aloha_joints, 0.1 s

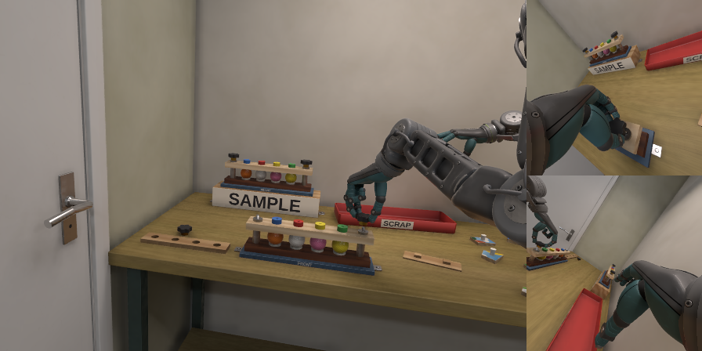R joints -29 2 30 139 72 -74 -54, 355 -261 1097, 38 32 -87, 67 55 50, 96, tips 15 -12 123, 21 106 124, 4 106 125, -13 107 122. L joints -21 39 -18 138 7 -70 34, 355 201 996, 0 0 -100, -99 14 0, 30, tips 15 -23 124, 23 -68 125, 6 -68 125, -10 -43 56. Torso joints 527. Base. Camera -74 962 1263, 70 -68 -22, -68 -73 6
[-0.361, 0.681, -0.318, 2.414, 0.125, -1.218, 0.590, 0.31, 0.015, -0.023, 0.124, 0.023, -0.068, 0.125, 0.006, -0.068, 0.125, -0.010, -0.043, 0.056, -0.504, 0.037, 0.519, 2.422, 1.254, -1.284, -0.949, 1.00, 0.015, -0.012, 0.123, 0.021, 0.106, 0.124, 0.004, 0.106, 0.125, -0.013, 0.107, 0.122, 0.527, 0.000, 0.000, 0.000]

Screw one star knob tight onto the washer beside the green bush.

[-0.364, 0.670, -0.349, 2.407, 0.049, -1.216, 0.592, 0.16, 0.017, -0.049, 0.116, 0.022, -0.054, 0.121, 0.005, -0.055, 0.120, -0.010, -0.043, 0.056, -0.504, 0.036, 0.518, 2.423, 1.253, -1.283, -0.948, 1.00, 0.015, -0.012, 0.123, 0.021, 0.106, 0.124, 0.004, 0.106, 0.125, -0.013, 0.107, 0.122, 0.527, 0.000, 0.000, 0.000]
